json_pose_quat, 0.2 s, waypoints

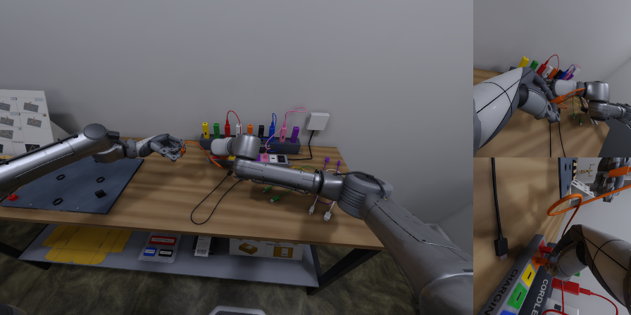R 716 109 65, 76 -2 -65, 2 100 -2, 0, tips 17 38 133, 18 61 134, 7 48 75, -11 44 66. L 575 228 160, -25 -91 -34, -97 26 0, 0, tips 18 -41 122, 19 -63 123, 7 -49 68, -11 -47 60. Base. Head 4 42. Camera 139 9 557, 74 5 -68, 7 -100 0
{"right": {"position": [0.716, 0.109, 0.065], "rotation": [0.420, 0.004, 0.908, -0.010], "gripper": 0.000, "thumb": [0.017, 0.038, 0.133], "index": [0.018, 0.061, 0.134], "middle": [0.007, 0.048, 0.075], "ring": [-0.011, 0.044, 0.066]}, "left": {"position": [0.575, 0.228, 0.160], "rotation": [0.456, 0.497, -0.650, 0.350], "gripper": 0.000, "thumb": [0.018, -0.041, 0.122], "index": [0.019, -0.063, 0.123], "middle": [0.007, -0.049, 0.068], "ring": [-0.011, -0.047, 0.060]}, "base": [0.000, 0.000, 0.000], "head": [0.074, 0.737]}

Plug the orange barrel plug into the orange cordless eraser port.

{"right": {"position": [0.711, 0.109, 0.068], "rotation": [0.420, 0.003, 0.907, -0.010], "gripper": 0.017, "thumb": [0.015, 0.027, 0.134], "index": [0.016, 0.075, 0.135], "middle": [0.007, 0.048, 0.078], "ring": [-0.011, 0.043, 0.071]}, "left": {"position": [0.574, 0.228, 0.160], "thumb": [0.017, -0.050, 0.118], "index": [0.021, -0.054, 0.119], "middle": [0.007, -0.049, 0.067]}, "head": [0.073, 0.737]}
